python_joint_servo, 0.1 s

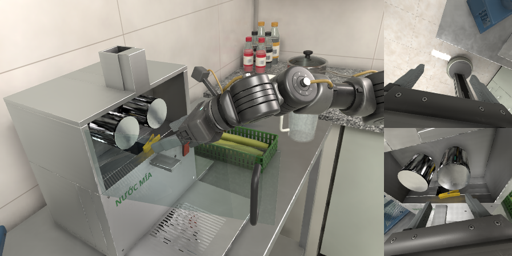R joints 27 40 -35 113 -17 -59 63, 635 -272 223, 87 6 -49, 7 -100 0, 80. L joints 143 44 -132 115 -75 32 152, 453 358 432, 0 0 -100, 0 -100 0, 110. Torso joints 880. Camera 333 199 548, 40 -78 -49, -90 -42 -7
right.servo_j([0.463, 0.690, -0.610, 1.975, -0.290, -1.031, 1.107])
right.gripper.move(0.080)
left.servo_j([2.498, 0.772, -2.296, 2.008, -1.303, 0.557, 2.646])
left.gripper.move(0.110)
torso.move(0.880)

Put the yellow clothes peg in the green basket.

right.servo_j([0.416, 0.663, -0.700, 1.903, 0.118, -0.889, 0.801])
left.servo_j([2.496, 0.771, -2.297, 2.003, -1.303, 0.558, 2.641])
